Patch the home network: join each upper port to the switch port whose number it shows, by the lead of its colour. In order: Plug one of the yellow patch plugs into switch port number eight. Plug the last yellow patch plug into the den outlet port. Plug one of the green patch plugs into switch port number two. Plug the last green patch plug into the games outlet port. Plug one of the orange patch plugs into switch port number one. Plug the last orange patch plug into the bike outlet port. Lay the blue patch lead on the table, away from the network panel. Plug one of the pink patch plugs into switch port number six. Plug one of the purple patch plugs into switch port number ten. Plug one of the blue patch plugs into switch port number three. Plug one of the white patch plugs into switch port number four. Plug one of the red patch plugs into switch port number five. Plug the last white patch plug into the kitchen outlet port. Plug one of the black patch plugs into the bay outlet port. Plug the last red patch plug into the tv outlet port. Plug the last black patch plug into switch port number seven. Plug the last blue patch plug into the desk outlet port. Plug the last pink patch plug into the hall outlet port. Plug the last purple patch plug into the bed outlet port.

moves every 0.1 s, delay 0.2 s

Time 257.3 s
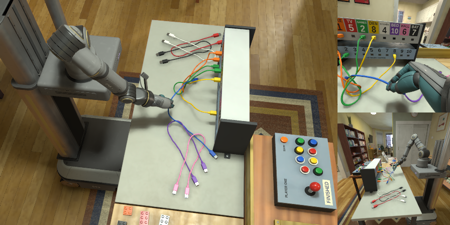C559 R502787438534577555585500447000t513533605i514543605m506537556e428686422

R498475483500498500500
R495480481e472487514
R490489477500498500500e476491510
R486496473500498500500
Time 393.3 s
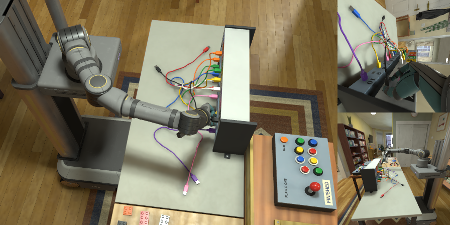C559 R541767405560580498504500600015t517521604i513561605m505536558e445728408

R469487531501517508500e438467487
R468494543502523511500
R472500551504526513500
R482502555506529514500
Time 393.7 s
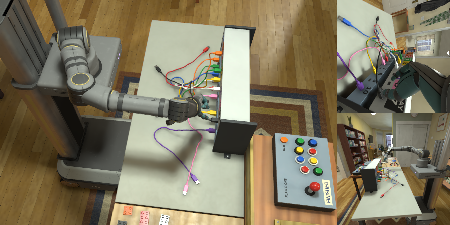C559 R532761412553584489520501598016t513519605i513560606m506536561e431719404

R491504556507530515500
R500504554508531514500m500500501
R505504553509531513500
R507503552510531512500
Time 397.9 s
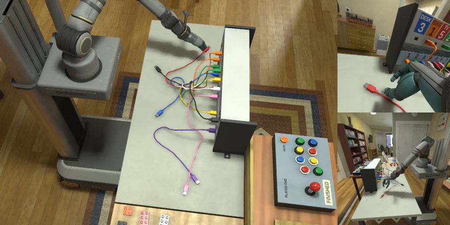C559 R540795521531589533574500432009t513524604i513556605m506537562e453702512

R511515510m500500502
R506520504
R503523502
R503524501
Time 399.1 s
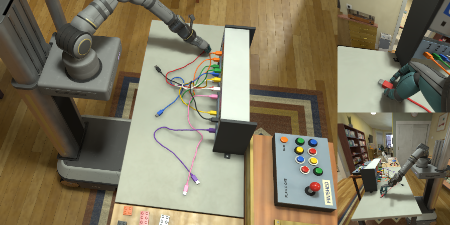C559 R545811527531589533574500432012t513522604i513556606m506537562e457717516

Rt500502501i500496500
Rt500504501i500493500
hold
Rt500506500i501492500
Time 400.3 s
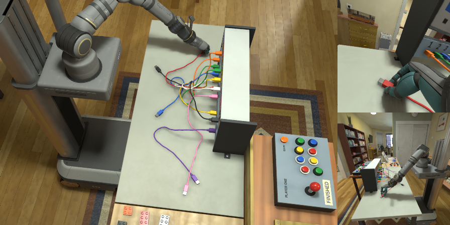C559 R545811527531589534574500432004t513526605i513548606m506537560e457717516

R502480500t500506498i501494498m500500497
R502486500
hold
hold
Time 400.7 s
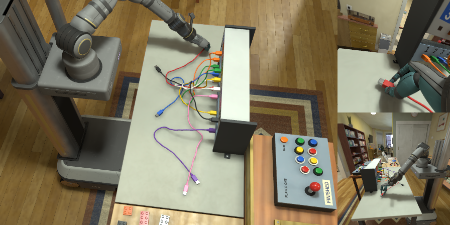C559 R545805527531589534574500432005t513525605i513549606m506537557e457712514

hold
hold
R499496499500502500500
R494490497500505500500
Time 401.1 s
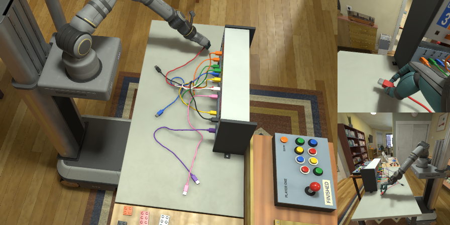C559 R545804527531589533574500432005t513525604i514549606m506537556e457711514

R486478494500509500500
R478467491499513501500
R472459488499517501500
R469456486499519502500t502508499i501492498
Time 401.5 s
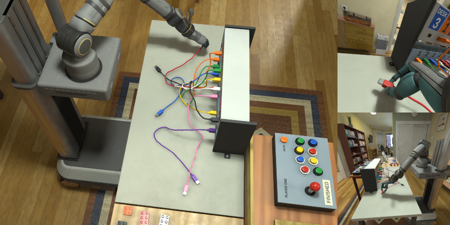C559 R541798525534589531568500427005t513525604i514549606m506537556e453705514

R471458478499520502500t502509498i501491497
R476461470499522502500t502510498i501490497m500501498
R484466460499523502500t501511497i501489496
R491470452499525502500t501513497i501488496
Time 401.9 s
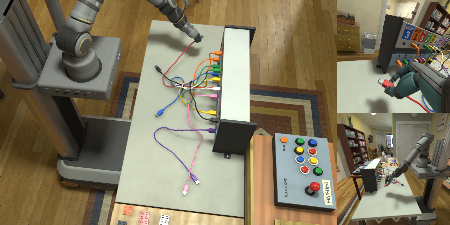C559 R531784519538590523551500414005t513526605i514549606m506537555e446693509

R495473446499526502500t501513496i502487495m500500499
R497475443499526502500
R500478444500525502500m500500499
R505481445500524502500
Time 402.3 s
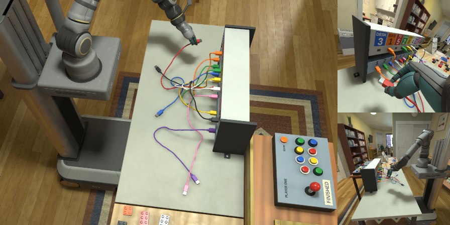C559 R528774503541590511526500403004t513526605i513548606m506538554e444686503

R514487448500522502500t501509497i501491497
R522493451499520501500t501506498i501494498
R528498456499516501500m500500502
R531501463499513501500
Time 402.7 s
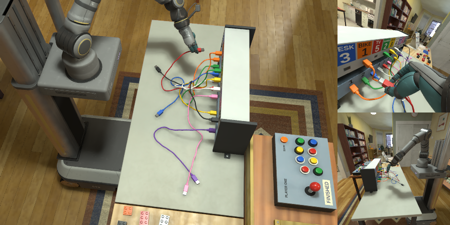C559 R531769486541591501501500400005t513525605i513548606m506538553e448685499

R530502474500509500500
R528502483
R522501491t500508499i501492498
R516501495500501500500t500507499i501493498
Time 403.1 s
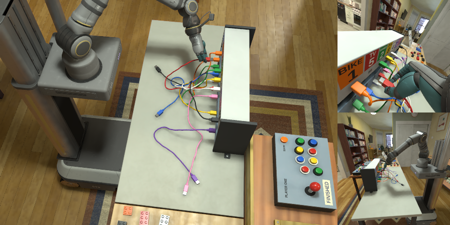C559 R540769476540591495489500401005t514525604i513549606m506538555e457691498

R510501497
R506501499m500499501
hold
hold
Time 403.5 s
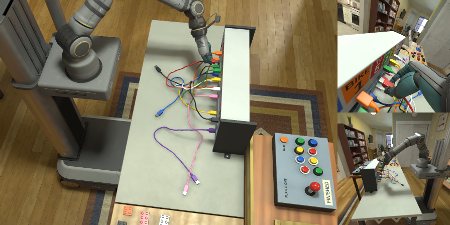C559 R543769474540591495488500401005t513525605i513549606m506537555e459693497

hold
R505502499
R508503499
R511503499
R512502499
R511501499
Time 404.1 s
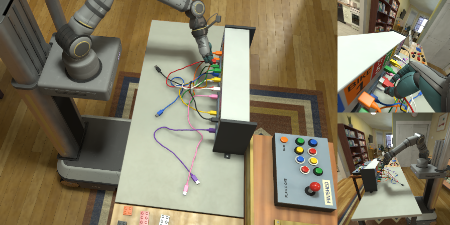C559 R544769474540591495488500401005t513525605i513549606m506537556e460694497

R510501498
R508501498
hold
Rt502508498i501492498
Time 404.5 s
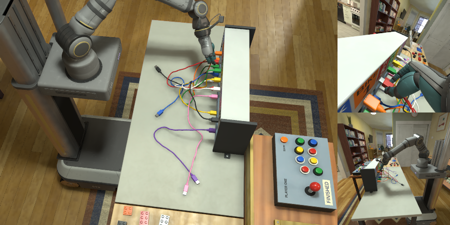C559 R547769474540592495488500401005t513525605i513549606m506537556e462696497

Rt502509498i501491497m500501499
Rt503510497i502489496
Rt503511497i502488496m500501498
R504501500t504520493i504481492m500500499
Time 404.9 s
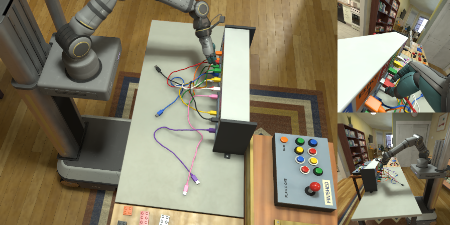C559 R547769474540591495488500401005t512526605i513549606m506537555e462696496

R506500500500502500500t505530486i506471484
R508500501500504500500t506534483i508467480
R509500501500505500500t506534483i508467479m500500499
R511500501500505500500i508466479
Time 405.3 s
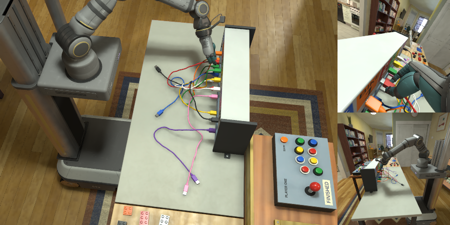C559 R548769474540592494486500401003t512527604i513548606m506538554e463697496

R511500501500505499500
R512500501500505499500i508467479
R513501501500505499500
R514501501500505499500
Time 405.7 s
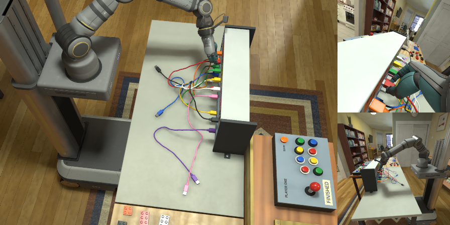C559 R549769474539592492480500402002t510528604i513549606m506538553e465700496

R515501502t511532484
R514501502500502500500
R515501502
R515501501t508532483
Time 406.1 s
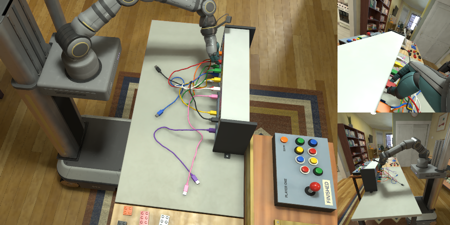C559 R551769474539592489475499403002t508529604i513549606m506538553e467703496

R514501501
hold
hold
hold
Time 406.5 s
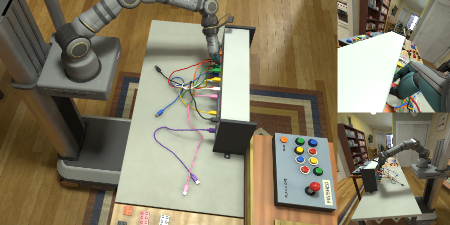C559 R552769474538592489475499403000t503531602i513550606m506538553e469705495

R505502501t510523490i506472486
R501502502t504508498i502490497
R500501502t500499500i500501500
R500501501t500499500i500501500
Rt500498500i500501500
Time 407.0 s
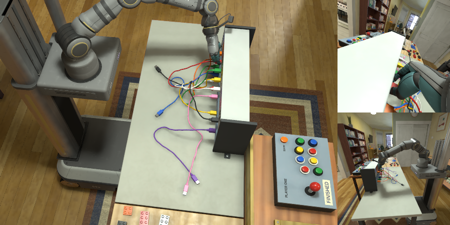C559 R552769475539592489475499403001t503531602i513552606m506538553e468704496

R500500501t500497500i500501499
R499497501t502494500i500504499m500500501
R497493502t505490501i499508498m500499504
R492487503500498499500t507492501i500508498
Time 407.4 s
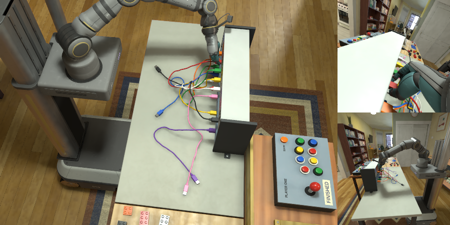C559 R551768475539591490475500403006t503528603i513555606m506538553e467702496

R486482504500496499500t507495502i500504500m499500505
R482483508500488498500t505498501i500500501m499500505e463456500
R479488511500481497500i500498501m500500505e456453497
R478495515500474496500m500500502
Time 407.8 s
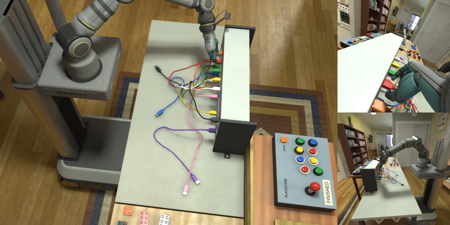C559 R548764476540591491478500402017t510519604i513562605m505537558e461696497

R478500517500470495500t501500500m500500502
R478503518500468495500
R478505518501467495500
R478505518502466495500
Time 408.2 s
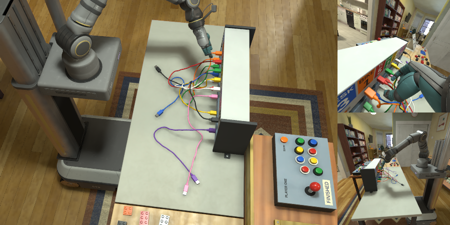C559 R541761481546589502506500400017t512519604i513560606m505537562e449684496

R479505518502467495500
R482506515503471496500
R486507513503476497500
R490511510503479498500e473498515
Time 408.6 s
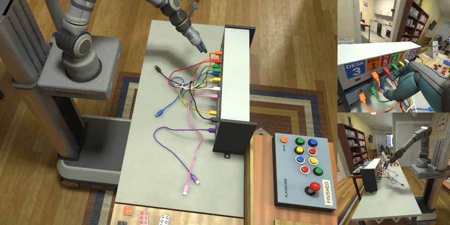C559 R534762488548586521542499409017t512519604i513560606m505536562e439677493

R490514506502482500500e466518548
R490513503502485501500e459546578
R493502505502487499500e456559580
R497494508502487496500e463550558
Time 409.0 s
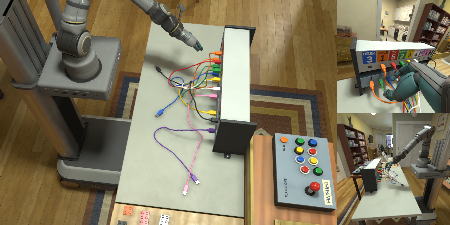C559 R529767491542584534561501421017t512519604i513560606m505536562e433682505

R498495509502487495500e473532532
R498501506502487496500e483517516
R494508506503482497500e490517513
R490513507504475497500e498520512
